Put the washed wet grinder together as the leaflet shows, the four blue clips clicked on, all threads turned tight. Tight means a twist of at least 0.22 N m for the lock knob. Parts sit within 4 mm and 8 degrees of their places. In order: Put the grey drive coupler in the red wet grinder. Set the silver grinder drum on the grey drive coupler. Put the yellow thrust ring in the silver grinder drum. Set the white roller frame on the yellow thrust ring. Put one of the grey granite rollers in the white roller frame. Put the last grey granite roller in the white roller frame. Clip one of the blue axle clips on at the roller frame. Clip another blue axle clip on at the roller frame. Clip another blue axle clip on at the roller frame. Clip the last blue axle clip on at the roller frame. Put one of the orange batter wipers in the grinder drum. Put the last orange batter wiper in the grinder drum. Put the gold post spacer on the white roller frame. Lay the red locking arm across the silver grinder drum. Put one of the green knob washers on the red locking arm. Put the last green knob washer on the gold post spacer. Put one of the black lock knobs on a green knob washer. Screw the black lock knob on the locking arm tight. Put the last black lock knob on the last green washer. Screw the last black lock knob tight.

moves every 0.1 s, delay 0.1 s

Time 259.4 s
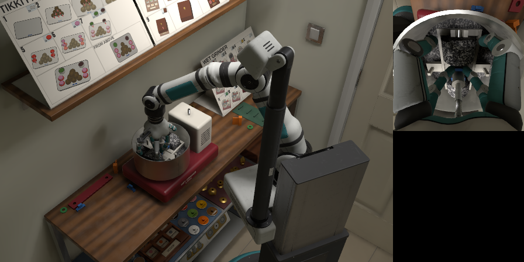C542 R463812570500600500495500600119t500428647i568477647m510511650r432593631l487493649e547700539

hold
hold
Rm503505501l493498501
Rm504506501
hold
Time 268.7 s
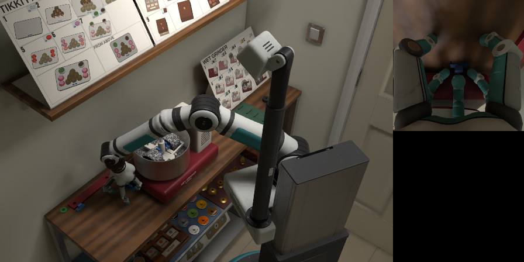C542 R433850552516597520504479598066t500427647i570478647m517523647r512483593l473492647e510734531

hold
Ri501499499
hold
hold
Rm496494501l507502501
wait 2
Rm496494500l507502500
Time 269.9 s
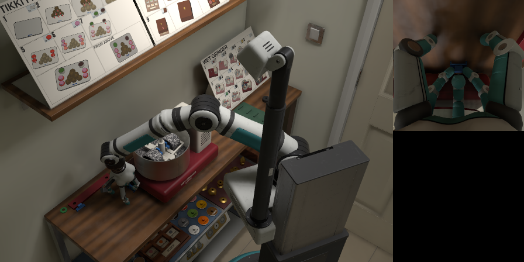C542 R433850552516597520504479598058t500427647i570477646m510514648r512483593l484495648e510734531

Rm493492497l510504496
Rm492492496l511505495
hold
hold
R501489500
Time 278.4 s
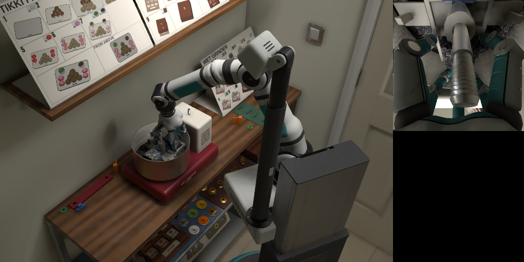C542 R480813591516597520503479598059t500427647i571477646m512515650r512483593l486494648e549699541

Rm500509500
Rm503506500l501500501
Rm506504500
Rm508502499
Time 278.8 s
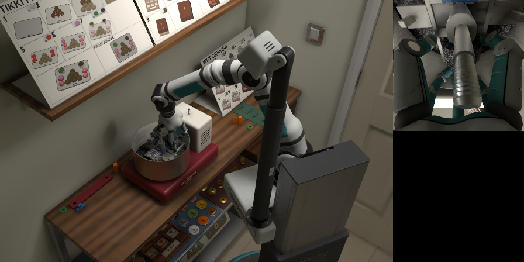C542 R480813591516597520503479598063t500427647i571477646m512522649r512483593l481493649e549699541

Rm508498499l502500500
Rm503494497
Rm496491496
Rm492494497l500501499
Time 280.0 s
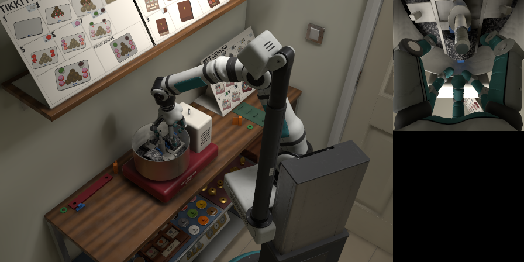C542 R480804591516597520503479598059t500427647i571477646m506518646r512483593l483494649e552698540

R503468498l498500499
R510468493498500502500
R518469486495500504500l499500499
R529474479492500506500
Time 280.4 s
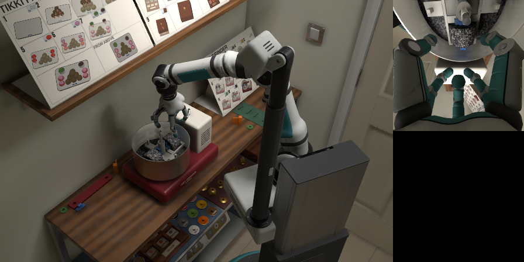C542 R483791589514597518503481598060t500427647i571477646m511516646r512483593l481494647e559694537

R534480475490500507500
R533487475490500507500
R528493478492500506500
R522496483494500504500
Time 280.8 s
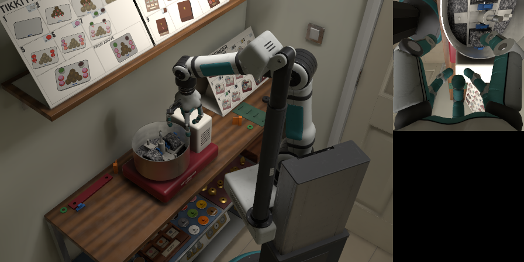C542 R496783578503600505504495600060t500427647i571477646m511516646r512483593l481494647e577690529

R517497488496500502500
R510498494
R504499498499501500500
R501499500
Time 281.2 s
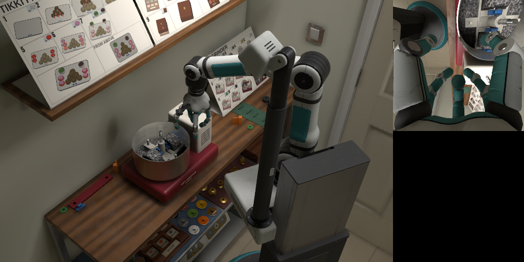C542 R502782573500600500504500600060t500427647i571477646m511516646r512483593l481494647e586689525

hold
hold
hold
B501504500
B504515500
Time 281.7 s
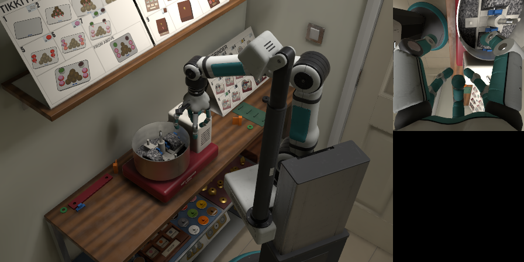C542 R502782574500600500505500600060t500427647i571477646m511516646r512483593l481494647e586689525

B507527500
B507531500
B505523500
hold
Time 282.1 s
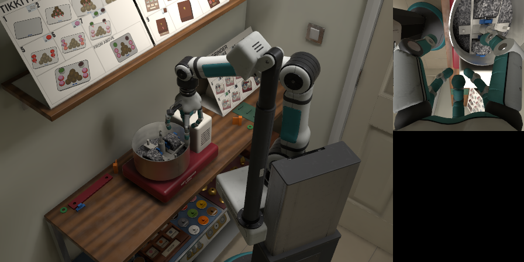C542 R491783572500600500505500600060t500427647i571477646m511516646r512483593l481494647e576689523

hold
hold
hold
hold
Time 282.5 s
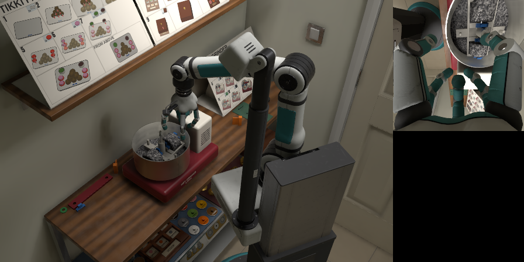C542 R491782572500600500505500600060t500427647i571477646m511516646r512483593l481494647e574689523

hold
hold
hold
Rm505506500l493498500
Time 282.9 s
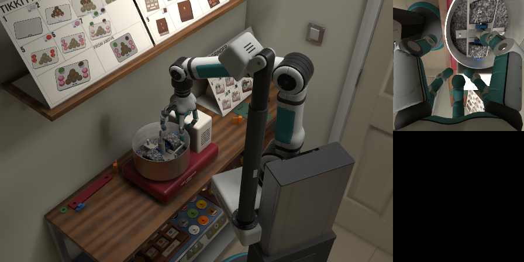C542 R489782572500600500505500600060t500427647i571477646m511516646r512483593l481494647e573689523

hold
Rm504506500l493498500
hold
hold
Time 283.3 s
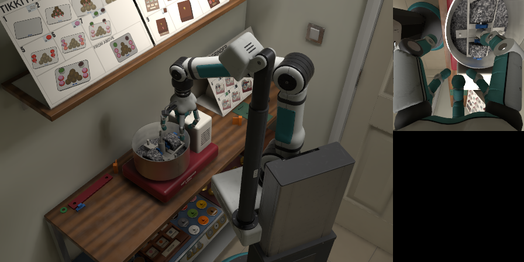C542 R489782572500600500505500600064t500427647i571477646m515521646r512483593l476492646e574689523

hold
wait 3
R492502494500498500500
R481506487501495500500
R469510481502490499500
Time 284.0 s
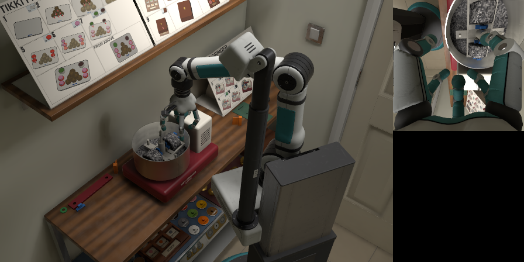C542 R488783571500600500504500600066t500427647i571477646m516523646r512483593l473491647e573689523

R462512476502487499500
R459513474502484499500
R459513474502482499500
R461513475502482499500
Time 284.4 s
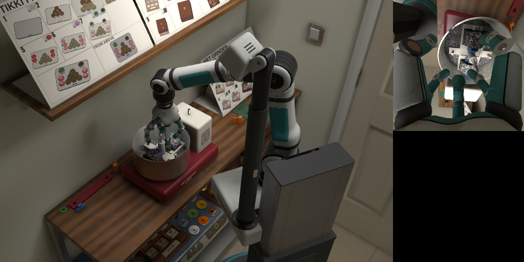C542 R474787562502600503488497599066t500427647i571477646m516523646r512483593l473491647e561690527

R463513477503482500500
R465513478503482500500
R466513479503482500500
R466514481503482501500
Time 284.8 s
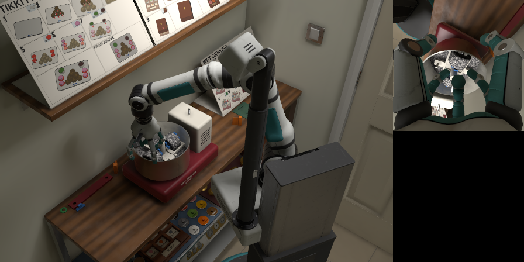C542 R457794552503600508461494592066t500427647i571477646m516523646r512483593l473491647e546694528

R467516482503481501500
R467518483503481501500
R466519484503482501500
R466521485502482501500
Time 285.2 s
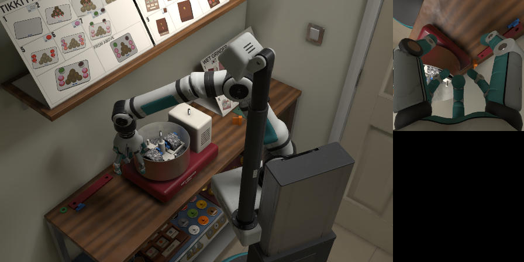C542 R439802543499599514434489575066t500427647i571477646m516523646r512483593l473491647e533699526

R466524486502482502500
R465526487503482502500
R464527487503482502500
R462528487503482502500
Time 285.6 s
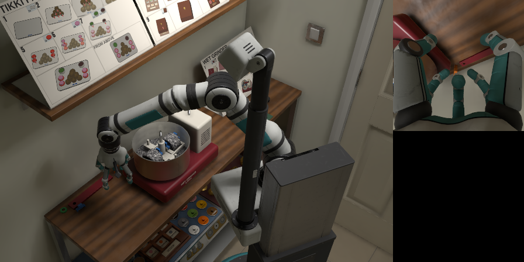C542 R425811537495599516419486556066t500427647i571477646m516523646r512483593l473491647e520708524

R461530488503482503500
R461531488502483503500
R462530488502485503500
R466527490501487502500
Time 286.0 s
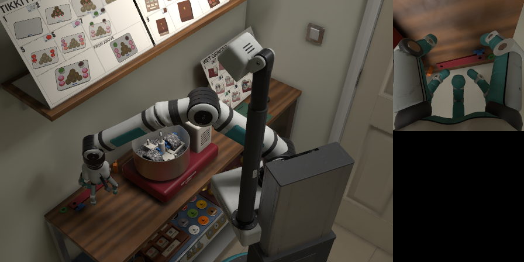C542 R407824532488598518407483531066t500427647i571477646m516523646r512483593l473491647e506722521

R471523491501490502500
R478518493501493502500
R484513495501495502500
R489508497500497502500
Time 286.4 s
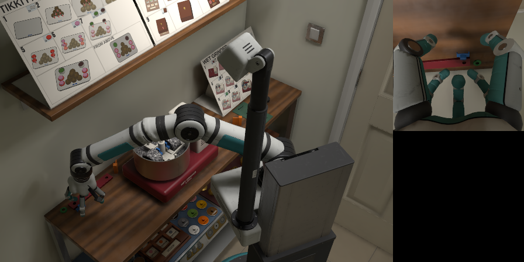C542 R391837527483597518403480513066t500427647i571477646m516523646r512483593l473491647e497736519

R493505498
R497502499500499501500
hold
R501498500500500500500
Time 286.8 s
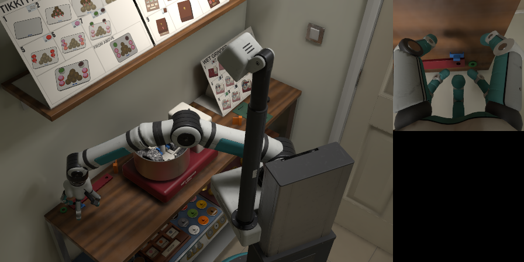C542 R387840526481597517403479510066t500427647i571477646m516523646r512483593l473491647e494740519

hold
hold
R502499500
hold
hold
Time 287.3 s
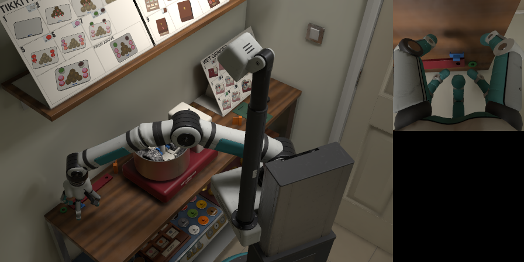C542 R387840526481597517403479510066t500427647i571477646m516523646r512483593l473491647e494740519

R502506502
R503514503
R503518503
R503516502
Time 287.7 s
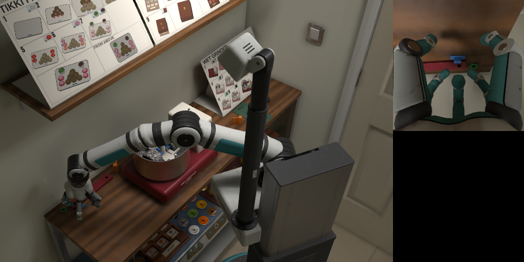C542 R388842526481597517403479510066t500427647i571477646m516523646r512483593l473491647e494742519

R503513501
R502509500
R501504499
hold
